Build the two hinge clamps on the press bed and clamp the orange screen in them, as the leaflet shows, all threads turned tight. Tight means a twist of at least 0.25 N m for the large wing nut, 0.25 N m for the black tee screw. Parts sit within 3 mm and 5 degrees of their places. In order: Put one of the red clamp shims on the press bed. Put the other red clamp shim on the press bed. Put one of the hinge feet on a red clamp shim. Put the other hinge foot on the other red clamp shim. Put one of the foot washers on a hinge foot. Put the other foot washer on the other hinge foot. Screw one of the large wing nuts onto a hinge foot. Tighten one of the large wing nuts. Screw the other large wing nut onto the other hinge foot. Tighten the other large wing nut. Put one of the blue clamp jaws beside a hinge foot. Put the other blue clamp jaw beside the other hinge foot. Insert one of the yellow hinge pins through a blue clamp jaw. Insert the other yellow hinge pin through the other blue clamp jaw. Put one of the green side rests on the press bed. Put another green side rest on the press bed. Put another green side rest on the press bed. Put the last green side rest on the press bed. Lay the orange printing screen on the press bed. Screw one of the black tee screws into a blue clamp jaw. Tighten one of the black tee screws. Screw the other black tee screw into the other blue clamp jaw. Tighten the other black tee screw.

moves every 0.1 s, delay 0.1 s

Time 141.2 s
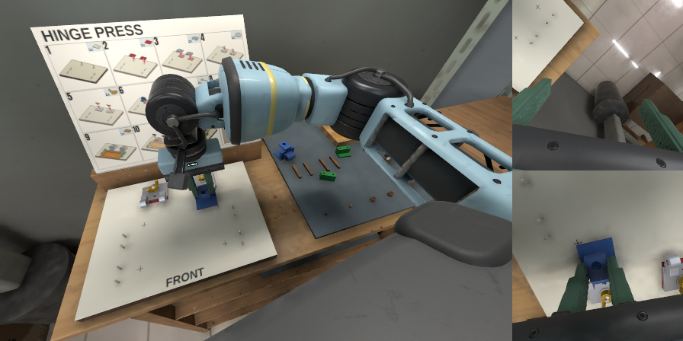C548 R470593315500600500405500470023e545542325 L401549259500600500436500424110e368519193 E475548

hold
hold
R500500500500500500510
hold
hold
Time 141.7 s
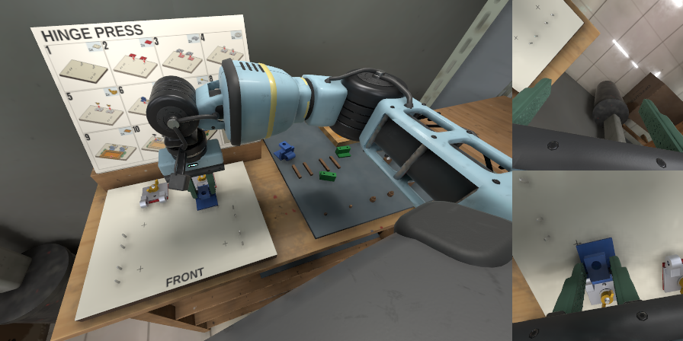C548 R470593315500600500405500470033e545543325 L401549259500600500436500424110e368519193 E475548

hold
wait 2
R501491499
R501482500500501500500
R504485504500507500500
R509492508500515500500
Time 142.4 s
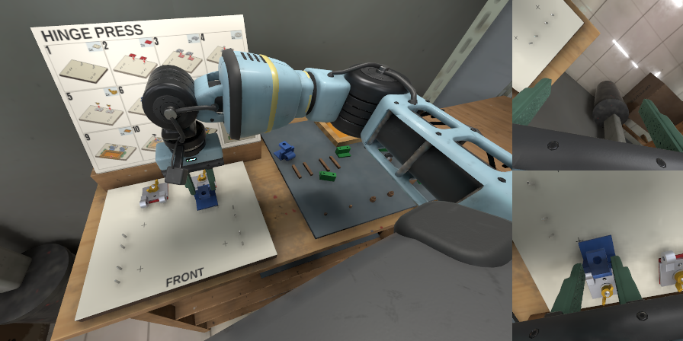C548 R470589315500600500404500472033e545541325 L401549259500600500436500424110e368519193 E475548

R518495515500526500500
R524493520500536500500
R528492523500543500500e528493503
R530492523500546500500e530492502
R532495521500546500500e531496501
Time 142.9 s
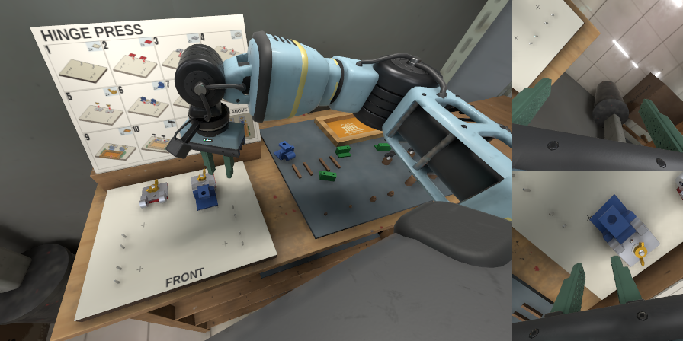C548 R481585324500600500405500532033e556538326 L401548258500600500436500424110e368518193 E475548

R534497519500546499500e534497499
R535499517500546499500
R536500516500547500503
R537503514500546500500
R537500514500546500500
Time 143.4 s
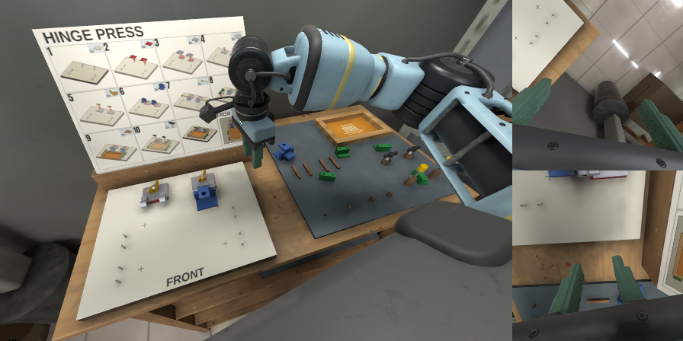C548 R500585334500600500462500593036e573538326 L400549259500600500436500424110e368519193 E475548

R537500514500547500500
R537501515500547500500
R535501516500545500500e528499491
R531502517499542499500e525497491
R522504521500536499500
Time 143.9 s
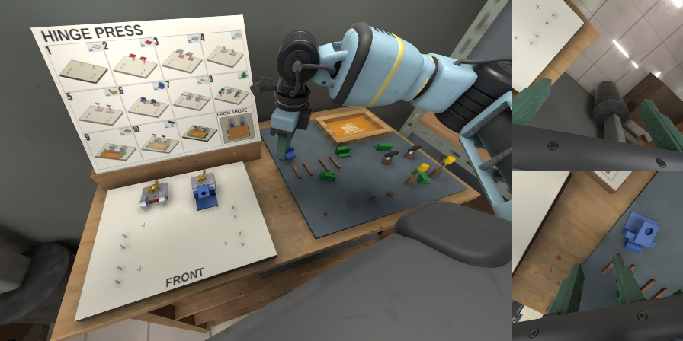C548 R520584341500600500545500589036e591538321 L401548258500600500436500424110e368518193 E475548

R511507526500530500500
R502512529500523500500
R496512530500517500500
R494508524500511500500
R496506516500508500500
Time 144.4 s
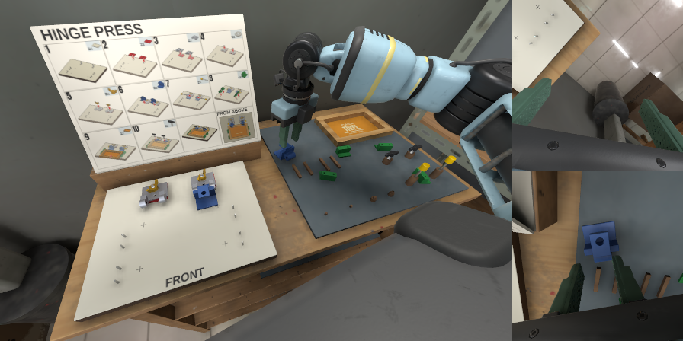C548 R523589355500600499580500560036e592539321 L401548258500600500436500424110e368519193 E475548

R498503507
R500501502
hold
hold
R500503500
R500508500
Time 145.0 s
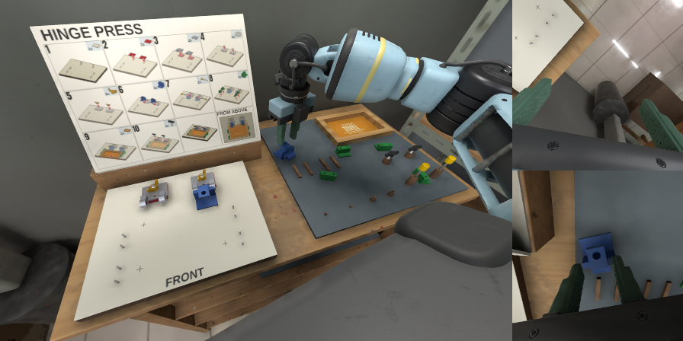C548 R522590358500600499583500556036e589540322 L401548258500600500436500424110e368519193 E475548

R500512500
R500514500501500499500
R500511500
R500507500500500500500
R500503500
